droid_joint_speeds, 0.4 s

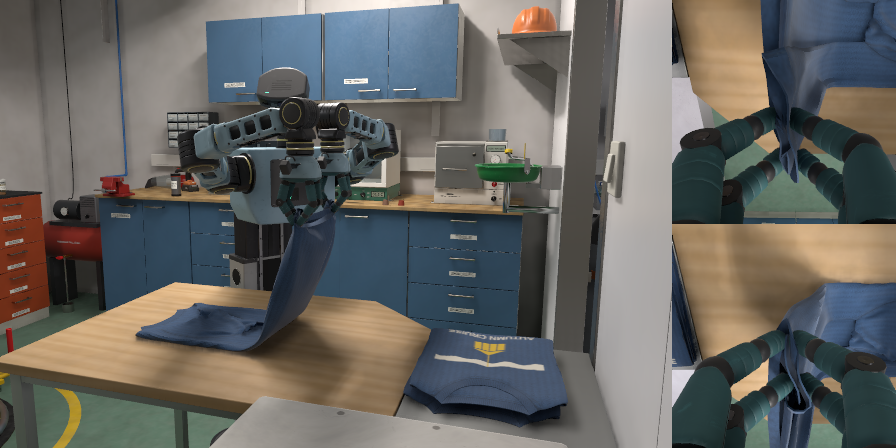R joints 110 41 -93 67 -80 104 -7, 561 -286 315, 1 0 -100, -82 -57 -1, 0, tips 19 -5 132, 19 11 131, -19 17 130, -19 0 129. L joints 110 -11 -86 58 -73 101 -75, 446 -115 315, 1 0 -100, -82 -57 -1, 1, tips 19 8 129, 19 -9 130, -19 -2 130, -19 14 130. Torso joints 711. Base. Camera 1557 -946 493, -79 60 -16, 60 80 0

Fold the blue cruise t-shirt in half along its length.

[0.05, 0.47, 0.04, 0.57, 0.03, 0.06, 0.12, 1.00, 0.000, 0.000, 0.000, 0.000, 0.000, 0.000, 0.000, 0.000, 0.000, 0.000, 0.000, 0.000, 0.09, -0.12, 0.00, 0.18, 0.13, -0.08, 0.31, 1.00, 0.000, 0.000, 0.000, 0.000, 0.000, 0.000, 0.000, 0.000, 0.000, 0.000, 0.000, 0.000, 0.000, 0.000, 0.000, 0.000]
